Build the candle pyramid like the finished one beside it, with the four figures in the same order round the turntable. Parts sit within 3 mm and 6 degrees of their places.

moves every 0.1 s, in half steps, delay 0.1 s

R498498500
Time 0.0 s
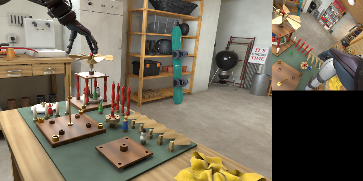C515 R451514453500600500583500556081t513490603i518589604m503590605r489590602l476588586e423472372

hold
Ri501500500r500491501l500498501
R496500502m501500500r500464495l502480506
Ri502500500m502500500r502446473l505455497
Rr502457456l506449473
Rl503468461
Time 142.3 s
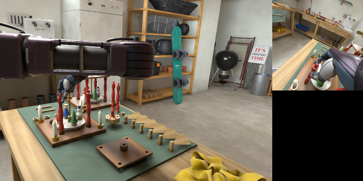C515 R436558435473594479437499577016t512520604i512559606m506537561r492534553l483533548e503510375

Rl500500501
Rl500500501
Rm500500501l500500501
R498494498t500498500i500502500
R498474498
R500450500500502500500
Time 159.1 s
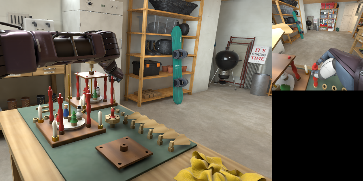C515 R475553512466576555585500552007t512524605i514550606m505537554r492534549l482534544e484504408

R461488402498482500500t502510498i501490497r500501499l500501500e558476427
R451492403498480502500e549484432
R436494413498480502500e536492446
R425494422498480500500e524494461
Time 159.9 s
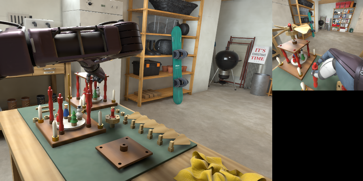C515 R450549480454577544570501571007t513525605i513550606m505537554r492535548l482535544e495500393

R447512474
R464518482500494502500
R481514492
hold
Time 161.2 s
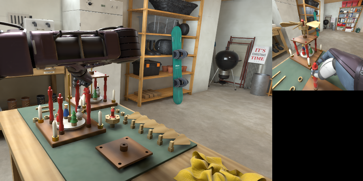C515 R441555475450576541565502576007t513525605i513550606m505537554r492535548l482535544e494504395

R498512498
R498510500
R498512498
R496508498
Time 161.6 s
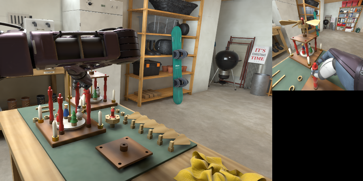C515 R441557475450576541565502576007t513525605i513550606m505537554r492535548l482535544e494505395

hold
R498500500
hold
hold
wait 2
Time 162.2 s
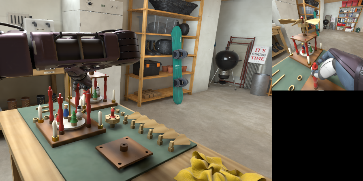C515 R441558475450576541565502576008t513523605i513551607m505537554r492535548l482535544e494505395

Rt500505499i500495499
Rt499500500i500499500
Rt500498500i500502500
Rt500496500i500504500
Rt500492500i499511499m500500502r500500502l500500501
Rt500494499i500509499m500498503r500498503l500498502
Rt500499499i500505499m500498504r500499505l501498503
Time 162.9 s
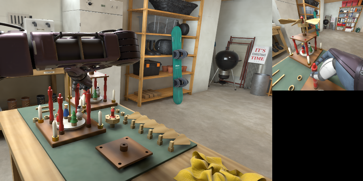C515 R441558475450577541565502576019t513517605i513560606m505536556r492534550l482534545e494505395

Rt500502499i500500499m500500505l500499502
Rt500503500m500501505
Ri500499500r500500502l500500501
Rl500500501
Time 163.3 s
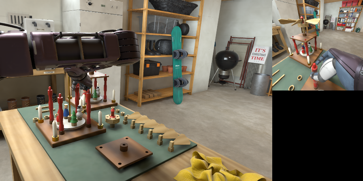C515 R441558475450577541565502576016t513520604i513559605m506537561r492534554l482533547e494505395

Rm500500501r500500502l500500501
Rl500500501
Rl500500501
Rl501500502
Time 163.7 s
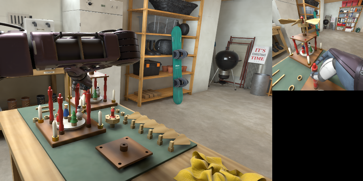C515 R441558475450577541565502576015t513520605i513559605m506536562r492534555l482533548e494505395

hold
R498494498l500500501
R498476498l500500501
R498456498
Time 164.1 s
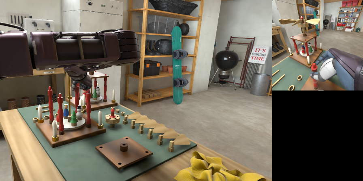C515 R441555475450576541565502576015t513520605i513559605m506536562r492534556l482533550e494504395

R496448500
R496454500
R498472500
hold
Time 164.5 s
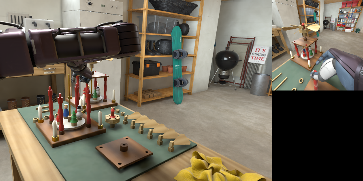C515 R441548475450577541565502576015t513520605i513559605m506536562r492534556l482533550e494500394

R498498498
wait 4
Rt499497501i500504501m499500504
Rt499488502i501514502m499504519
Rt500477500i504522500m498522536
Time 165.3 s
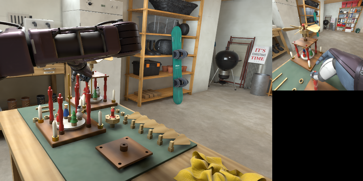C515 R441548475450577541565502576018t513518605i513562606m505536565r492534556l482533550e494499394

Rt500474498i506524498m499544537
Rt500481497i505517497m500547523
Ri504508498m502530506
Rm502515500
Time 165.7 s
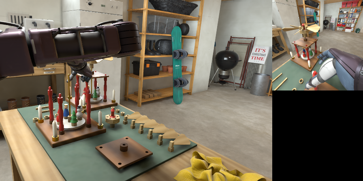C515 R441548475450577541565502576081t512491604i519588605m504584606r492534556l482533550e494499394

hold
R502498500t500504501i500496500m500493500
R518490498498498496500t500511501i500490500m500488500e505482487
R542484497495494494500t500515501m500488500e511472473
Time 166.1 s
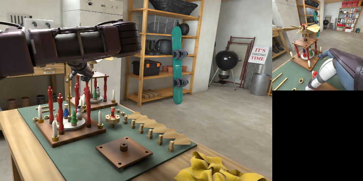C515 R442547475451577540565502576074t512494604i520581607m505581605r492534556l482533550e494498393

R570488498495488491500t500512500i500494499m500488500
R594498497493486489500t500510500i500493499m500488500
R608506496490484487500t500505500i500490500m500495500
R612510495490482485500t500505500i500495500m500495500
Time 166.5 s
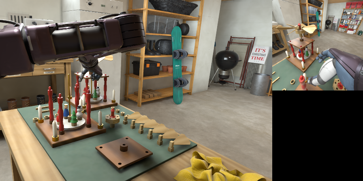C515 R460547474453582532558502582048t512508605i520570606m505568605r492534556l482533550e498494383

R610514494490480483500t500504500i500496500
R609516488490480481500t500504500e513508468
R606516472492480481500i500497500e516518462
R600520455492478479500t501506499i500495499m500496499r500500498l500500498e517520456
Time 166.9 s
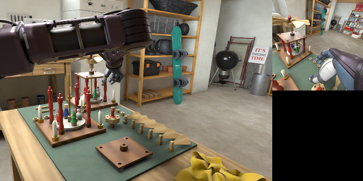C515 R483550471459589520547501589041t512512605i520566606m505565605r492534556l482533550e501495377

R583518434492478479500t500501500i500499500m500501500r499500500l500499500
R565518418492478479500i500501500m500501500l500500501
R543518401494478479500r500500501l500500501
R524518393494478479500t500499500
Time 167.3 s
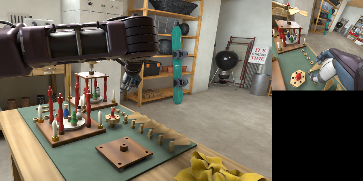C515 R498554455470595510533500594039t513514605i520565605m505565605r491534555l482533550e504500363

R505518387494478479500
R495520386494478479500
R491528388496478480500
R490540392496480480500
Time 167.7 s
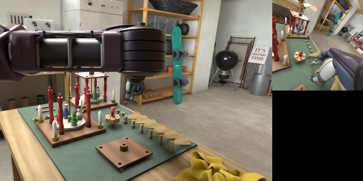C515 R499558435482598504520500598039t513513605i520565605m505565605r492534556l482533550e504507341

R491556402496480480500
R491570417498482482500
R493578440498484486500
R494578462499488488500
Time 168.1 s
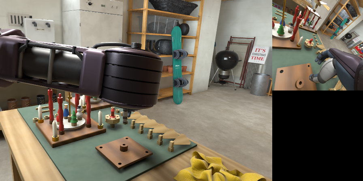C515 R498572415495600501506499600040t513513605i520565605m505565605r492534556l482533550e500513326

R496566480499490490500
R497552492499494494500
R498530498
hold
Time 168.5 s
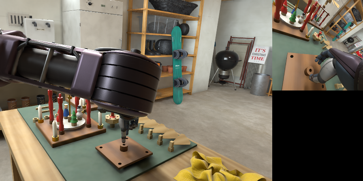C515 R497583412500600500501500600040t513513605i520565605m505565605r492534556l482533550e500513327

hold
hold
R498516502
R498534502
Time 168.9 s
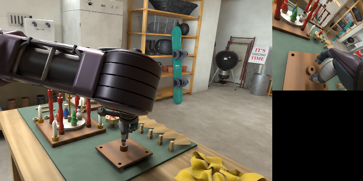C515 R497584412500600500501500600040t513513605i520565605m505565605r492534556l482533550e500513328

R498538502
R498530502
R498516502
hold
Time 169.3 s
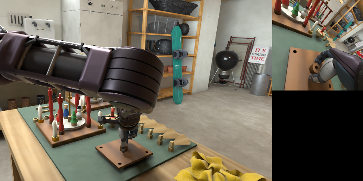C515 R497591412500600500501500600040t513513605i520565605m505565605r492534556l482533550e502513332

hold
R498500500
hold
Rt500505500i500495500m500495500
R498502502
Rt500505500i500495500m500495500
Rt500505500i500495500m500495500
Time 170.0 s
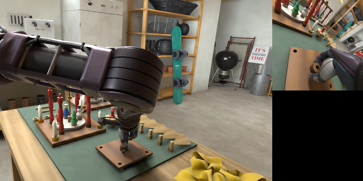C515 R498591412500600500501500600030t513518605i520560605m505561605r492534556l482533550e502513332

Rt500504500i500495500m500495500
Rt500504500i500495500m500495500
Rt500505500i500495500m500495500
Rt500501500i500499500m500499500
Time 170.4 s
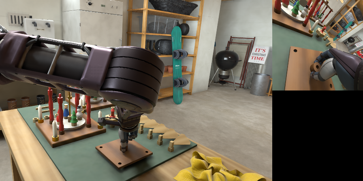C515 R497591413500600500501500600023t513520605i520556606m505555606r492534556l482533550e502513332

Rt501507498i500497499m500498499r500500499l500500499
R498496500t501513496i499495498m500496498r500500497l501500498
R498478500t501516495i499492497m500493497
R498452502l501500498
R496424502i499491497m500492497r500500498l501500498
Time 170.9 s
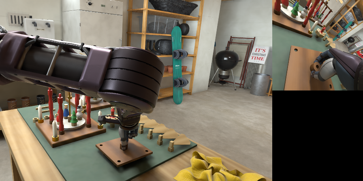C515 R498587413500600500501500600020t513523604i520555605m505555605r492534553l483533548e501513330

R492404503i499491498r500500498
R489394505r500500498l500500498
R485392510
R479390514t502515496m499493498r500500498l500500498
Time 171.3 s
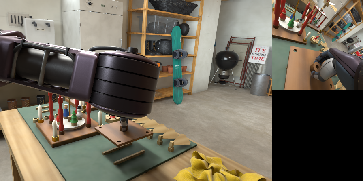C515 R496564414500600500501500600020t513522604i520555605m506554605r492533551l482533546e499513324

R474392519
R464396524
R457402529m500494497r500501498l500501499
R446410536
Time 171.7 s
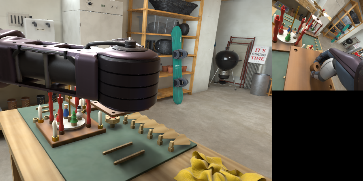C515 R490545418500600500501500600020t513522604i520555605m505554605r492534549l482533544e501510329

R436418543
R427434550
R418448558
R412466560e505448594
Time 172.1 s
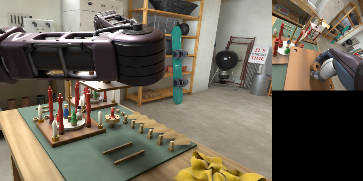C515 R476531428500600500501500600020t513522604i520555605m505554605r492534548l482534544e504502345

R408478563r499501499l500501499
R408486563
R408492563
R406494563
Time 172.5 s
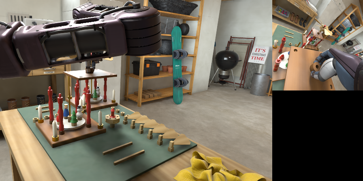C515 R456528442500600500502500600020t513522604i520555605m505554605r491535547l482535543e502492367

R408494561e461460603
R416498556
R429502546
R449510532
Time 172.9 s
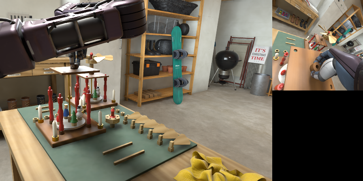C515 R440528453500600500501500600020t513522604i520555605m505554605r491535547l482535543e495485386

R466514520
R481512510
hold
hold
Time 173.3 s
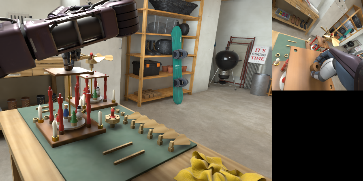C515 R437531455500600500501500600020t513522604i520555605m505554605r491535547l482535543e492486392

hold
R498498498500498500500
R500498498502494502500
R502500498502494504500
R502506498
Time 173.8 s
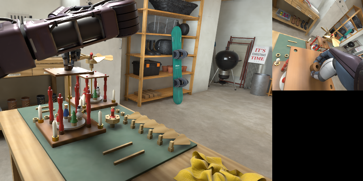C515 R437531455499600501499499600020t513522604i520555605m505554605r491535547l482535543e493487390

R498510498
R496512500
R496510500
R498510498
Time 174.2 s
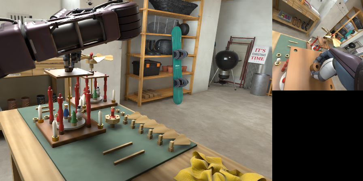C515 R437533455498600501498499600020t513522604i520555605m505554605r491535547l482535543e493488391

R498508498
hold
hold
hold
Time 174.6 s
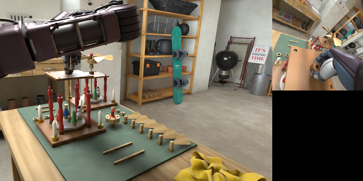C515 R437534455498600501498499600020t513522604i520555605m505554605r491535547l482535543e494489391

R498516498
R498532498
R498544498e502518504
R498542500i498491497m500495498r500501500
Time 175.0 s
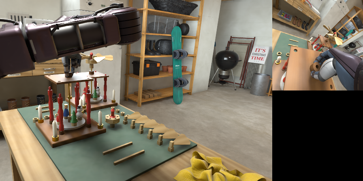C515 R438541455498600501498499600020t513522604i520555605m505554605r491535547l482535543e494491391

R496536498
R496524498
R498512498
hold
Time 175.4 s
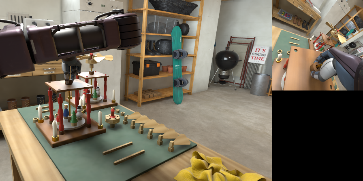C515 R437546455498600501498499600020t513522604i520555605m505554605r491536547l482535543e494494392

hold
hold
R496500500
R496502500
R496504500500498500500
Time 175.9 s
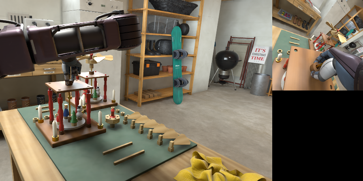C515 R437546455498600501498499600020t513522604i520555605m505554605r491536547l482535543e494494392

R498508500
R498510498
R498510498
R498510498
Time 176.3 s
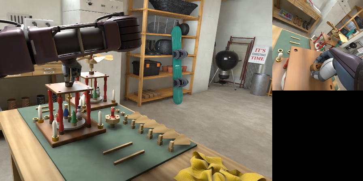C515 R437548455498600501497499600020t513522604i520555605m505554605r491536547l482535543e494496392

R498510498
R498510498
R498510500
R498510500
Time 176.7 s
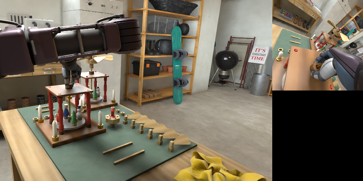C515 R437550455498600501498499600020t513522604i520555605m505554605r491536547l482535543e494497393

hold
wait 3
Rt501511497i499493498m500496499
Rt500504499i500498499m500499499
Rt500499500i500501500m500501500
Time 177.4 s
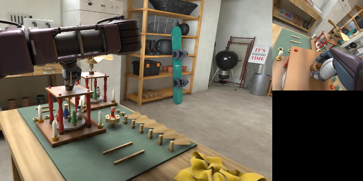C515 R437551455498600501497499600021t513522604i520555605m505554605r491536547l482535543e494498393

Rt500497500i500503500m500503500
Rt500495500i500505500m500505500
Rt500493500i500508500m500508500r500500501l500500502
Rt500496500i500505500r500498505l500499503
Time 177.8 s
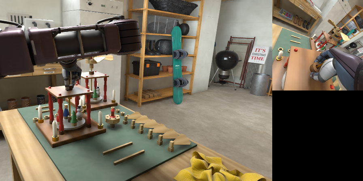C515 R437551455498600501498499600031t513517604i520561605m505560605r491536547l482535543e494498393

Rr500499504l501498505
hold
Rr500499503l500500502
Rl500500501
Rr500499503l500500501
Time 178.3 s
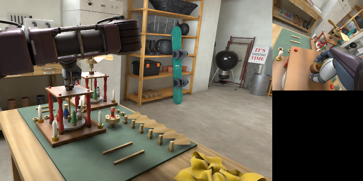C515 R437551455498600501497499600036t513515604i520563605m505564605r491534553l482533548e494498393

Rl500500501
Rl500500501
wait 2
R512478499t500488500i500513500m500512500l501500501
R530462501500498500500t500480500i500519500m500520500
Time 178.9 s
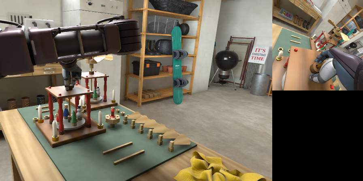C515 R439548455498600501497499600049t513509605i520570606m505570605r492533555l482533550e495497392

R561464509500488500500i500517500
R585484519500476498500i500509500e528498441
R604504529500466498500m500503500
R606520530500462498500i500501500
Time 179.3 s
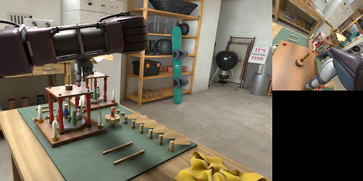C515 R457546459498600500480500598076t513495604i520583606m505584605r492533555l482533550e499496382

R604536531500460498500
R594546530502458498500
R582564527502458498500
R567582521502458498500
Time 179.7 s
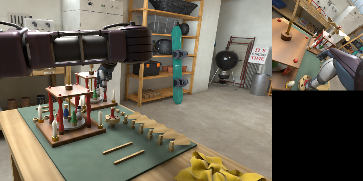C515 R474555464498600500457500590077t513495604i520584606m505584605r492533555l482533550e501504380

R546590513502464496500
R527584507502470496500
R512568503502478498500
R504550500502486498500e493524511
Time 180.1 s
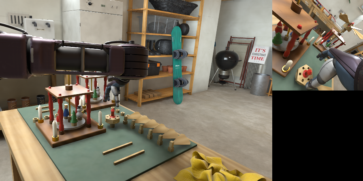C515 R481572466499600500438500579077t513495604i520584606m505584605r492533555l482533550e499515385

R498528500
R498510498500498498500
R498500498
hold
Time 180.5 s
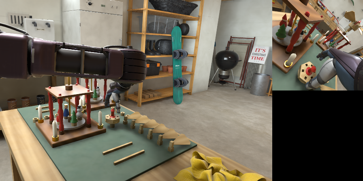C515 R481576466500600500436500577077t513495604i520584606m505584605r492533555l482533550e499516386

hold
R498516498
R498534498
R498546500
R498546500
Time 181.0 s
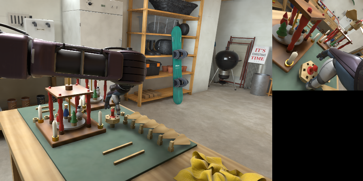C515 R482580466500600500436500577077t513495604i520584606m505584605r492533555l482533550e498519386

R496540500
R498528498
R498516498
hold
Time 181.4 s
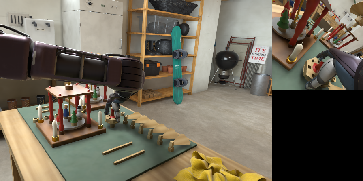C515 R481588466500600500436500577077t513495604i520584606m505584605r492533555l482533550e497523387

hold
hold
Rt500506500i500496500m500495500
hold
Rt500506500i500496500m500495500
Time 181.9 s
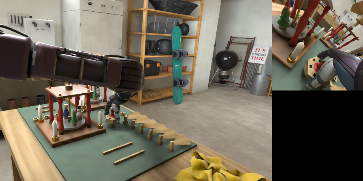C515 R481588466500600500436500577067t513500604i520580606m505580605r492533555l482533550e497523387

Rt500506500i500497500m500495500
Rt500506500i500497500m500495500
Rt500506500i500497500m500495500
Rt500501500i500497500m500499500
